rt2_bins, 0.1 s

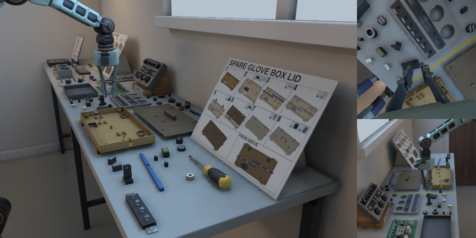R 616 236 80, 0 1 -100, 99 -11 0, 26. Base. Camera 708 -1134 422, 14 93 -33, 99 -16 -1

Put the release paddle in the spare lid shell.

0 128 128 126 128 128 128 207 128 128 128
